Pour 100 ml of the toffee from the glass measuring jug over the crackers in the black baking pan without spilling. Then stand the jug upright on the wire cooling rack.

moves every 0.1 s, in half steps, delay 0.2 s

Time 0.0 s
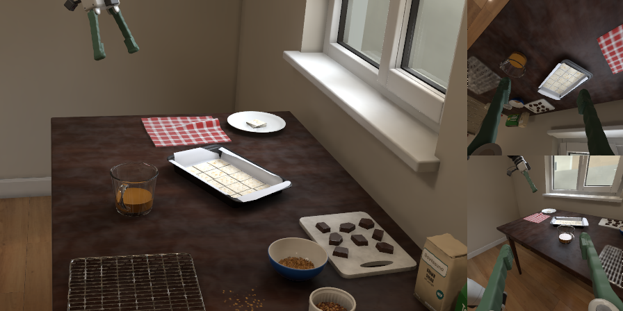C523 R362626546556517581583489445124e246627465 L431617672535590474550506587124e359520746

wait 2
L500502500499498501500
L500504500
L501506499496496501500
L501508499493492504500e504522513
L503510497492490506500e507530515
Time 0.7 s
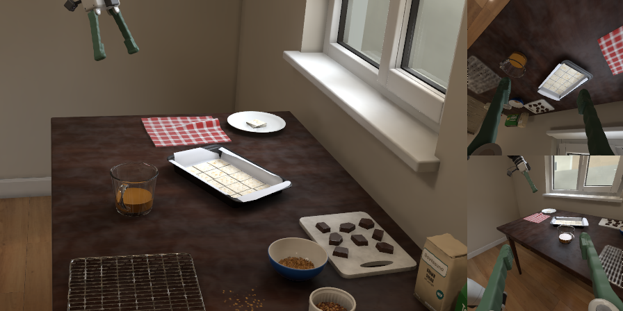C523 R362626546556517581583489445124e246627465 L431618672534590473548508587124e360521746

L504514496490490504500e507530515
L503518494489488506500e509532514
L501518490487486510500e512538517
L501522487486486512500e514544517
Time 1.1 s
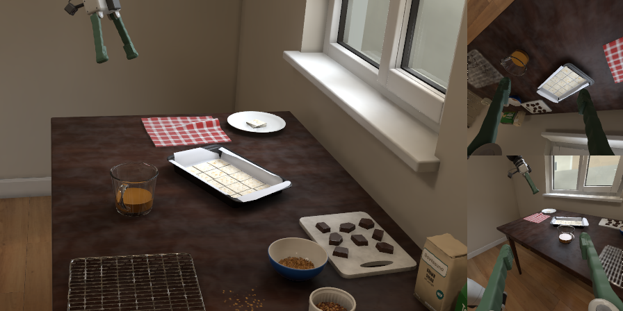C523 R362626546556517581583489445124e246627465 L432620671533589469541516590124e361526749

L503526486486486512500e517548517
L503528483485484513500e520548514
L500530477483484514500e523554511
L500532472485484516500e527556509
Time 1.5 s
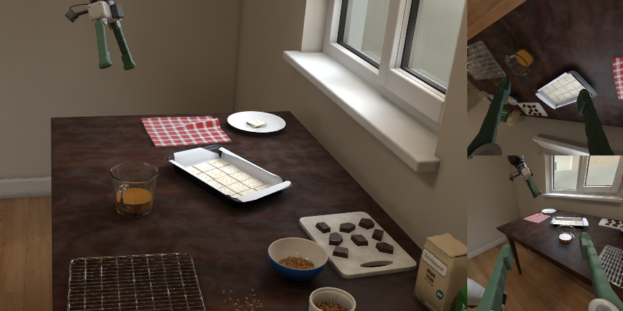C523 R362626546556517581583489445124e246627465 L432625668529588463529529591124e364536752

L499532466483484517500e530560507
L498534462485484519500e535560501
L495536456486486520500e542558494
L494536452488488521500e545560491
